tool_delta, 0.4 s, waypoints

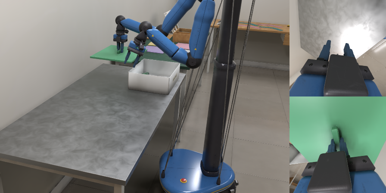R -160 588 2293, 0 100 1, -96 0 29, 16. L -65 522 1753, -37 93 0, 93 37 0, 45. Base. Camera 1612, 2 38 92, 100 -4 0

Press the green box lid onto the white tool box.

R501346515501500500484 L500500500 B500500500
